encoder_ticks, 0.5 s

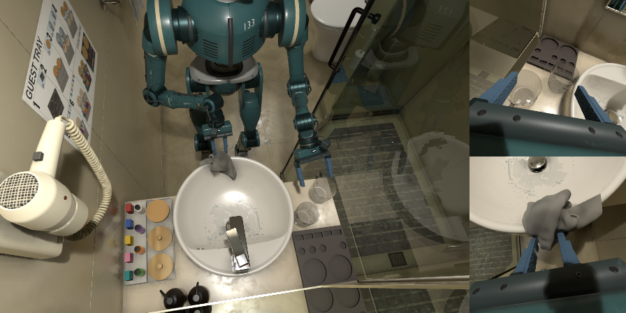R joints 5 17 -50 127 -9 -94 46, 354 -61 881, 54 5 -84, 9 -100 -1, 35. L joints 10 14 -9 115 -6 -71 26, 546 268 971, 81 17 -56, 21 -98 2, 102. Torso joints 465. Base. Camera 854 -99 1912, -41 8 -91, 13 99 3
2104,2239,1480,3491,1944,979,2570,35,2159,2208,1946,3358,1975,1244,2347,102,465,0,0,2048

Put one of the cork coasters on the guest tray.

2158,2203,1473,3595,1937,868,2518,35,2242,2237,1904,3443,2172,1061,2230,102,465,0,0,2048
